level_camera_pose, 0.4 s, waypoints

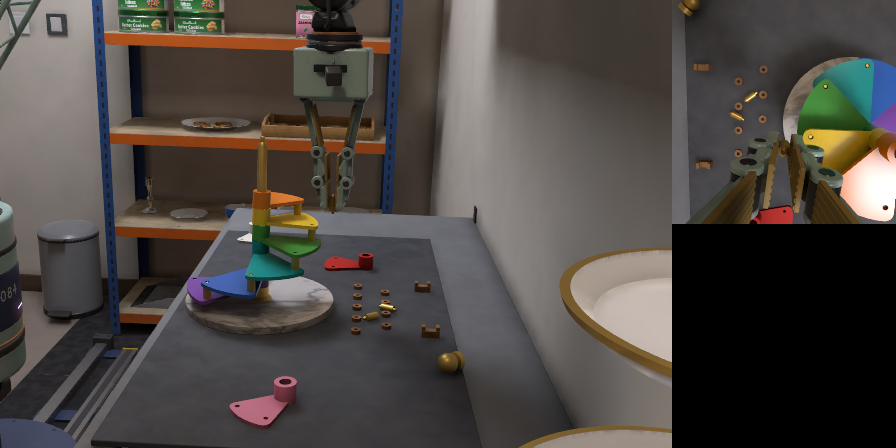R 4 300 1212, 2 100 -1, -99 2 15, 12. Base. Camera 1293, 1 28 96, 100 -3 0
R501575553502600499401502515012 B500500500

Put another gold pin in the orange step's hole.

R480565566500600500401500515000
